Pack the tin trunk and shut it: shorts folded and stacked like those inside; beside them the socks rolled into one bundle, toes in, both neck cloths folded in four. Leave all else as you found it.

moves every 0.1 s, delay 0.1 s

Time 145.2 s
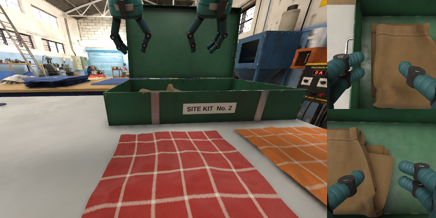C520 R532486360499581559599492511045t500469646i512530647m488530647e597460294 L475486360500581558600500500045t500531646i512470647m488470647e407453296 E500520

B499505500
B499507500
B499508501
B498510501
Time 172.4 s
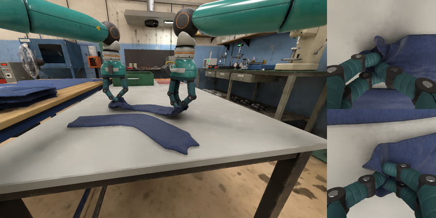C520 R514532342500600500433500574000t500497641i512507645m488507645e577473302 L451532366499600500599500513000t500500641i512491646m488500642e415472300 E500520

R499494495 L499494496
R500497498 L500497497
hold
hold
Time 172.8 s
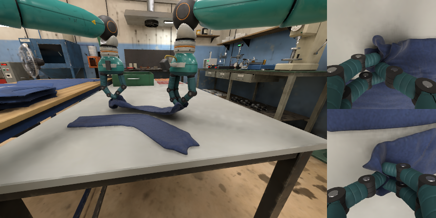C520 R513529340500600500433500574000t500497641i512507645m488507645e578472302 L451529364500600500599500513000t500500641i512491646m488500642e412471300 E500520

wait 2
R499500499
R498498496 L498498497
R497496492 L497496492
R496495488 L495495487
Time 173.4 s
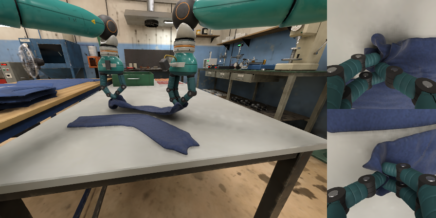C520 R513529339500600500433500574000t500497641i512507645m488507645e578472302 L451529363500600500599500513000t500500641i512491646m488500642e412471299 E500520

R494494484 L495495484
R494494482 L494495482
R494496482 L494496481
R494498482 L494498481
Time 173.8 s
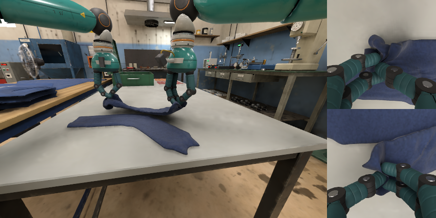C520 R511526333500600500433500574000t500497641i512507645m488507645e579471302 L448527357500600500599500513000t500500641i512491646m488500642e404470296 E500520

R494500481 L494500481
R494502481 L494502482
R494504482 L494504482
R494506482 L495506482
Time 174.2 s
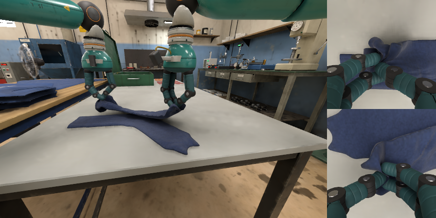C520 R508526325500600501433499574000t500497641i512507645m488507645e579472302 L446526349500600500599500513000t500500641i512491646m488500642e397469292 E500520

R494508483 L494508483
R494509484 L494509484
R495510485e498503500 L495510484
R496509488 L496509488
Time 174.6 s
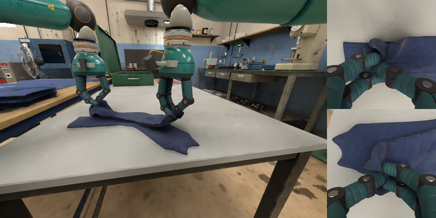C520 R505529317500600500433500574000t500497641i512507645m488507645e579474302 L443530341500600500599500513000t500500641i512491646m488500642e391470288 E500520

R497507491 L497507492
R498504495 L498504496
hold
hold
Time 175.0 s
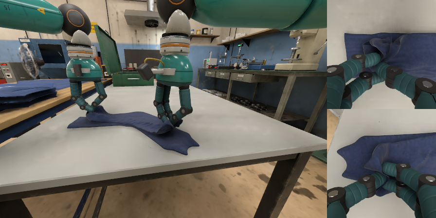C520 R504533313500600500433500574000t500497641i512507645m488507645e578475302 L442533337500600500599500513000t500500641i512491646m488500642e388471285 E500520

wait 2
R501502500 L500502500
R501504499 L500504500
R502507497 L499506499
R502508496 L499507499
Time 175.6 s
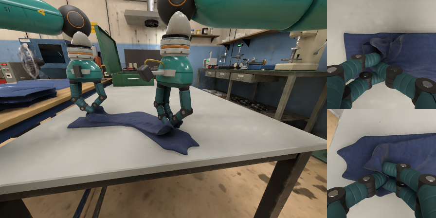C520 R504533313500600500433500574000t500497641i512507645m488507645e578476301 L442533337500600500599500513000t500500641i512491646m488500642e388472285 E500520

R502509496 L499508499
R502509496 L499508499
R502507497 L499507500
R501505498 L499505500
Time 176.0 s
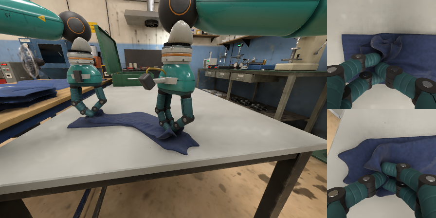C520 R505537311500600500433500574000t500497641i512507645m488507645e579478301 L442537337500600500599500513000t500500641i512491646m488500642e388473285 E500520

hold
hold
hold
R500500499 L499500500
R501500499t500516491i500484492m500484492 Lm500512494
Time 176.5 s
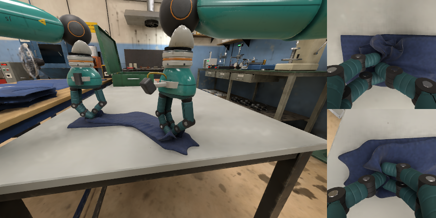C520 R505538311500600500433500574000t500497641i512507645m488507645e580479301 L441538336500600500599500513000t500500641i512491646m488500642e388474285 E500520

R502500499t500510495i500489495m500488495 L498500500t500489494i500517493m500506497
R502500498t500497501i500499499m500499499 L497500500t500503501i500505498m500495502
R502500497t500488504i500506501m500506501 L497500499t500513505i500496501m500486504
R502500498t500486505i500508502m500508502 L497500499t500514505m500488504
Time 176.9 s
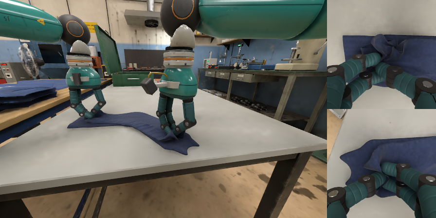C520 R506538310500600500433500574000t500497641i512507645m488507645e580479301 L440538336500600500599500513000t500501641i512491646m488499643e387474284 E500520

R502500498t500485504i500511502m500510502 L497500500t500519505i500491501m500487503
R502500498t500493501i500507501m500506501 L497500500t500508501i500496500
R502500498t500495500i500506500m500506500 L497500500t500506500i500494500m500489501
R502500498 L497500500t500501500i500497500
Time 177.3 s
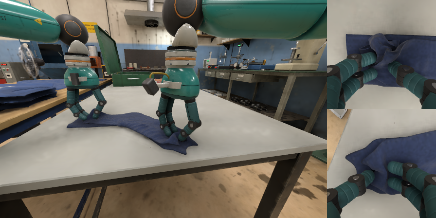C520 R507538309500600500433500574019t500481646i512517647m488517647e581479300 L439538336500600500599500513016t500518646i512484647m488486646e386473284 E500520

R502500497t500496500i500504500m500505500 L497500500t500504500i500494500m500489500
R502500497t500496500i500504500m500504500 L497500499i500496500m500495500
R502500498t500495500i500505500m500505500 L497500499t500505500i500495500m500497500
R502500498 L497500500i500496500
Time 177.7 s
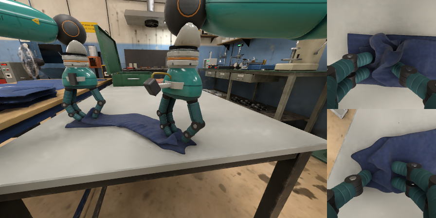C520 R508538308500600500433500574027t500477645i512522646m488522647e582479300 L438538336500600500599500513027t500522646i512479647m488476647e385473283 E500520

R502500498t500495500i500505500m500505500 L497500500t500505500i500495500m500498500
R502500498
R502496497t500495500i500505500m500505500 L498499499t500505500i500495500m500496500
R503491497t500497500 L497497499t500503500i500497500
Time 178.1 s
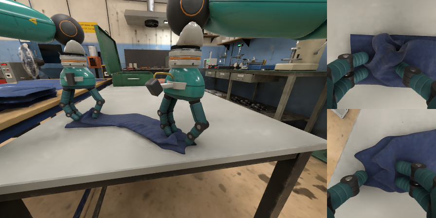C520 R509538307500600500433500574038t500472646i512527646m488527647e583479300 L437538336500600500599500513035t500527646i512474647m488474647e385473282 E500520

R503484497i500502500 L497492499t500503500i500497500m500497500
R504480498 L498486500i500498500
R508478498500501500500 L499480500
R513480498501502500500 L501477499500501500500
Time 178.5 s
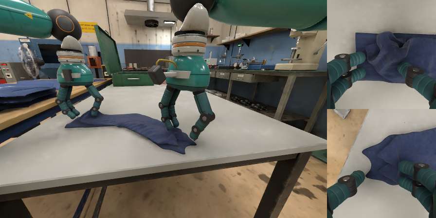C520 R510532306500600500433500574044t500469646i512530646m488530647e585476300 L436535336500600500599500513042t500530646i512471647m488471647e384471282 E500520

R518483499502504500500 L504478497502503500500
R521485500502505500500 L508478496504506500500
R522485500502506500500e521486491 L511478495504508501500
R523486500502506500500 L513479495505509501500e500488500
